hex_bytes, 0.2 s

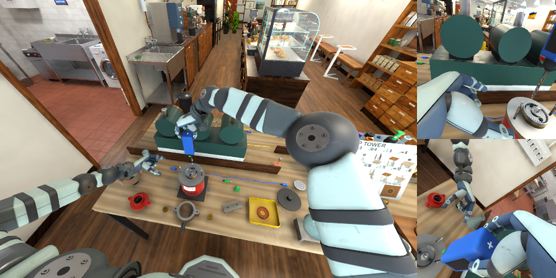R -85 393 402, 1 100 -3, -97 2 25, 36, tips 7 11 104, 19 59 105, 5 60 104, -8 32 49. L -219 550 374, 86 50 -1, 0 -1 -100, 49, tips 13 2 105, 13 -81 106, 5 -37 62, -9 -34 55. Base. Head 10 45. Camera 1565, 0 71 71, 100 0 0

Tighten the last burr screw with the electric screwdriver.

8138037FF800800800BD680080080080080080080080080080080080080080080080080080064C800800800800800800800800800800800800800800800800800
